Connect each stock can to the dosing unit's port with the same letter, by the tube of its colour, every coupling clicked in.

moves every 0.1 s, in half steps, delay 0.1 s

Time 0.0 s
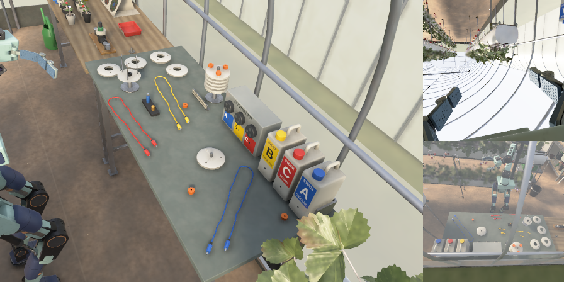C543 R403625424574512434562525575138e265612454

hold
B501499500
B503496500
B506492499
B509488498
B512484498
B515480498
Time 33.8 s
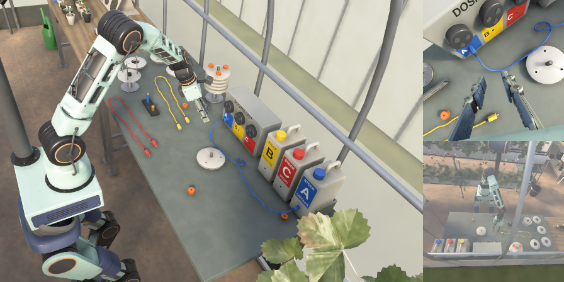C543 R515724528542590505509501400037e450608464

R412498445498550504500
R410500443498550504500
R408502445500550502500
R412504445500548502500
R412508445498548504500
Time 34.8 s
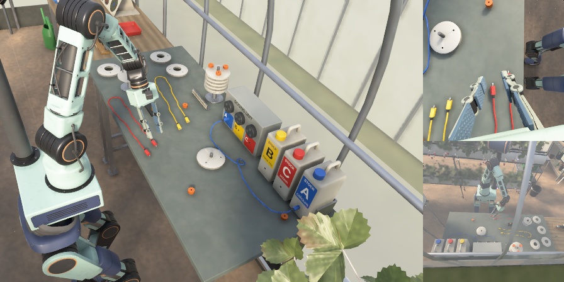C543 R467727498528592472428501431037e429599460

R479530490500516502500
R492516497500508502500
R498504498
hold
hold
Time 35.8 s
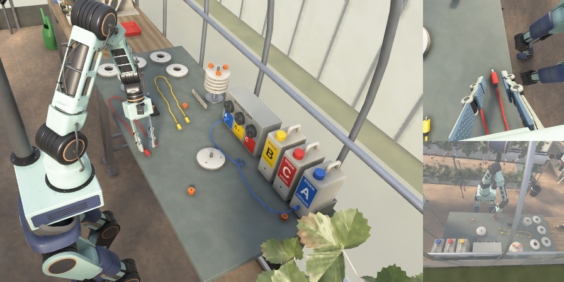C543 R461742494522592467418500443037e435604471

R500518498
R500508500
hold
hold
R500506500500500500490
R500506500500500500490
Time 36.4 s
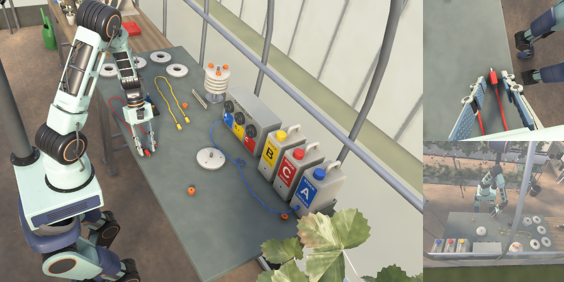C543 R461746494522592468417500444037e436606474

R500506500500500500490
R502506502500500500480
hold
hold
hold
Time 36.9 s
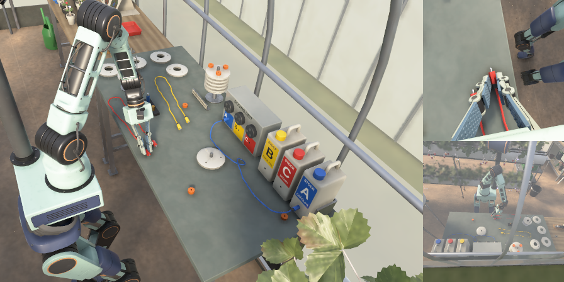C543 R461746495522592467417500444014e436607474

hold
hold
hold
R502490502500498500500
R505464508500494500500
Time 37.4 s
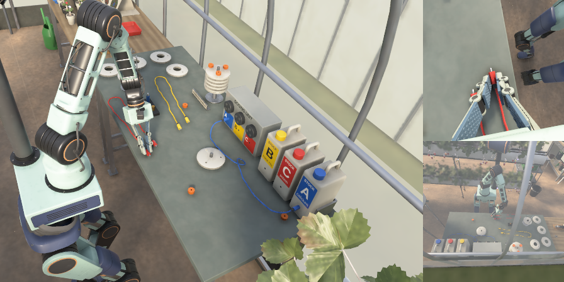C543 R461746495522592468417500444014e436607474

R520442526500490500500
R538436549500486500500
R555444569500482500500
R564458575498476500500
R572472574500470500500
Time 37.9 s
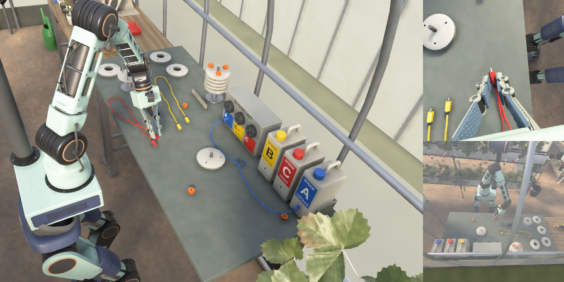C543 R471732506526592471425500433014e435604469

R580480573500468498500e533520515
R587482565500466498500
R590484555502466500500
R597484540502464500500
R603482518502462498500
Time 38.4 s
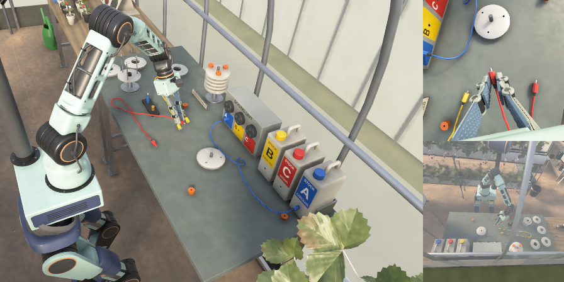C543 R494726524533592480450499414014e444609473

R601480494502460498500
R601476472502456498500
R594478455500456498500
R591482443500454498500
R589490439500452500500e532492430
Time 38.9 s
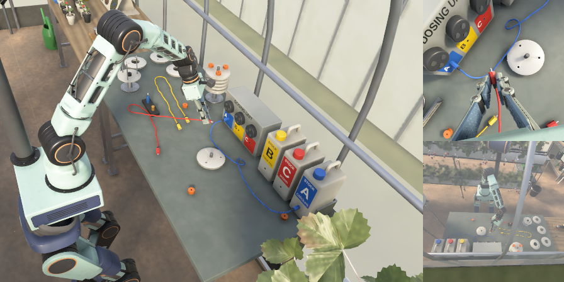C543 R521721518539592495487500401014e452609464

R585500435500452500500e540500429
R587516441500450500500
R584536451500446500500
R575550468500452500500
R561556485500462498500
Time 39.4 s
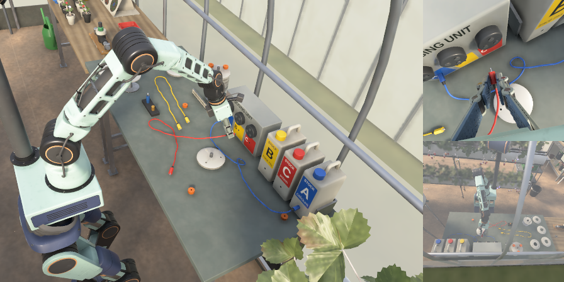C543 R544725503537592513534500406014e464611446

R542550499500474498500
R526538506500484498500
R514522505
R504508500500498500500
hold
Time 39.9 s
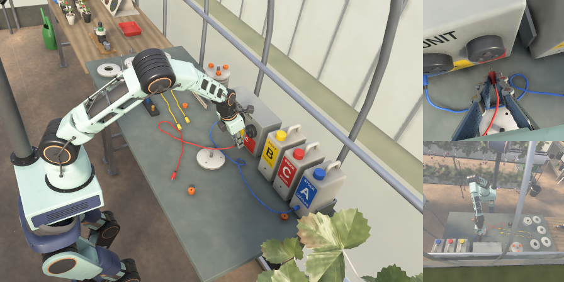C543 R553735503534592520550500413013e476621440

R500500500
hold
R506502500
R516506501500502500500
R524508504
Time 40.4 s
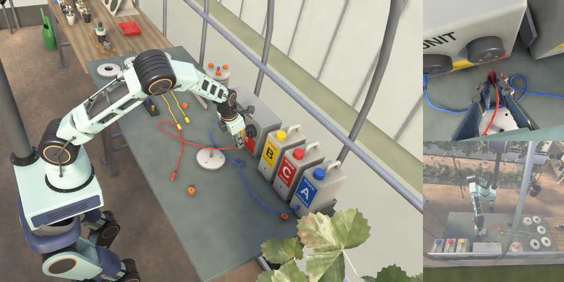C543 R554736503534592520550500413013e477622440

R521506508
R517502509
R517500509500500498500
R517500509
R519498512500500496500
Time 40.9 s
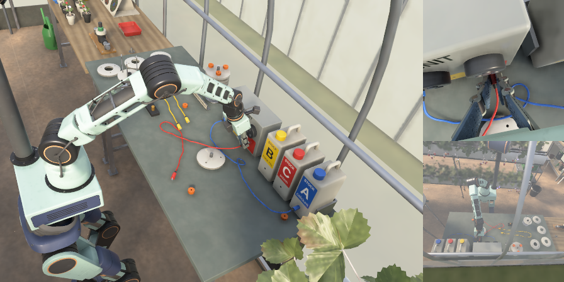C543 R560737505535592520549500413013e480626442

R525498514502500494500
R533496519505500492500
R533496519505500492500
hold
hold
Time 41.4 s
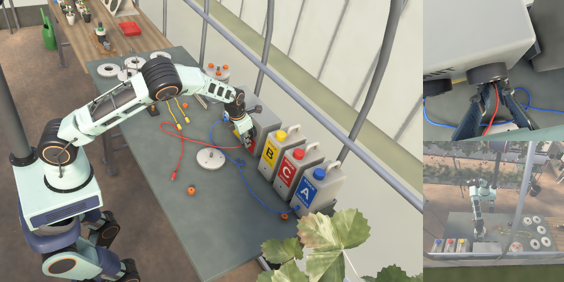C543 R562737506535592519549499413014e482628443

hold
R513498509504500496500
R500500500502500500500e499496490
R496500500e499496492
hold
hold
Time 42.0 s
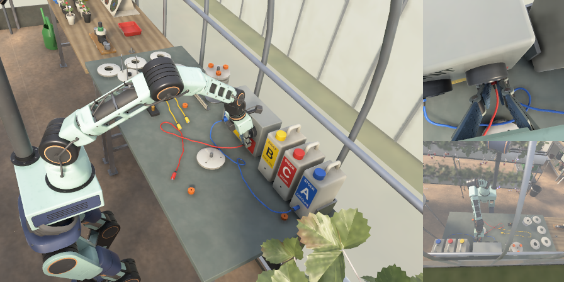C543 R562737506535592520549500413013e482628442

R498500500500500500522
hold
hold
hold
hold
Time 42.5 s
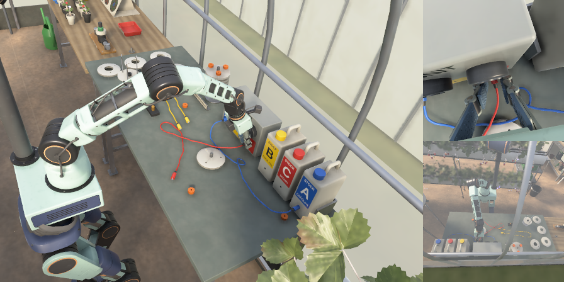C543 R561737506535592520549500413034e482627442

hold
R498498498
R490486495500506500500
R483472491500516500500
R471460484500526500500
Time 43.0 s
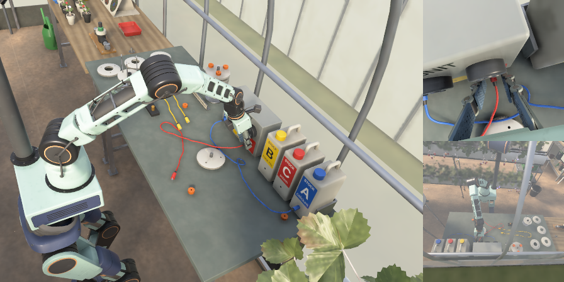C543 R560735505536592519546500411036e480626442

R462456479500536502500
R454462474500544500500
R448472470498552500500
R446480468498554500500
R444486467500554500500
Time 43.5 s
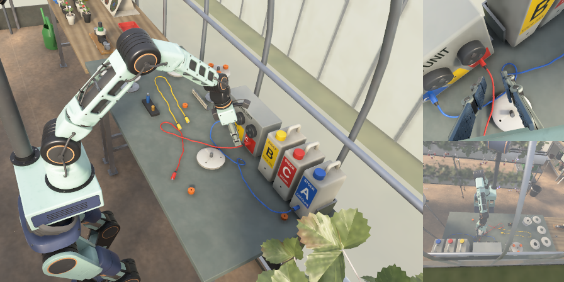C543 R548725499540592503507501400036e466613449

R442492467500554502500e460480521
R440494467498556502500e469484518
R443494465498556500500
R442496467500554500500
R440498467500554502500
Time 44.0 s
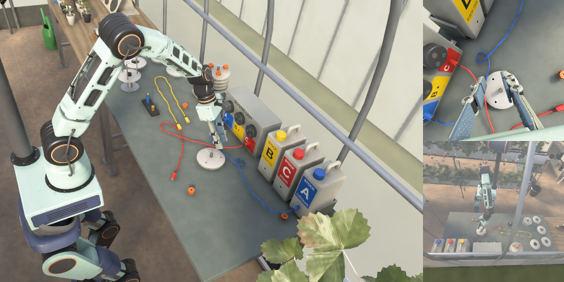C543 R532723489536592483456501410036e454607455

R442498467498554502500
R442500467498556500500
R440502467500556500500
R439504465500556502500
R441504465500556502500
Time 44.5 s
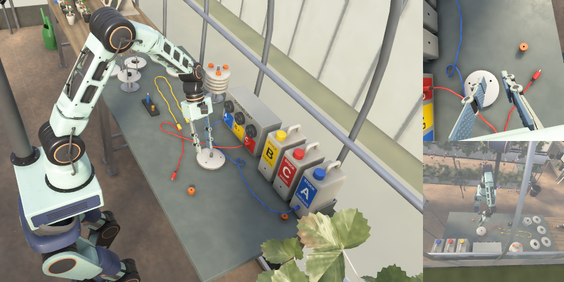C543 R515723480523592467417501444036e448604458

R442508467500554500500
R440510467500554500500
R442514469500554502500
R444518469498554502500
R456524474498548500500
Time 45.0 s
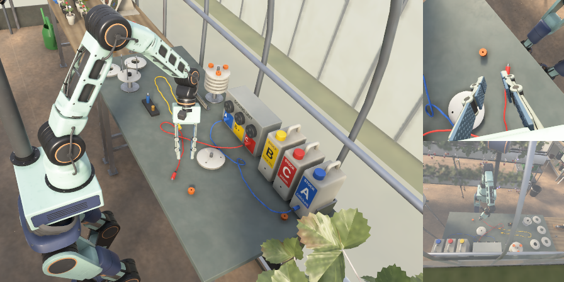C543 R499726471503592461400500493036e446603458

R463528481500540500500e514508499
R479526490500528502500
R493520493500516502500
R498510500500508500500
hold
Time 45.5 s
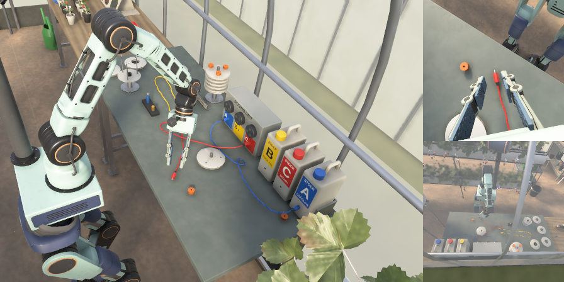C543 R492732467491592461402500521036e449605459

R500500500
hold
R500506500
R498530500500502500500
R498556498
R498562498500502500500
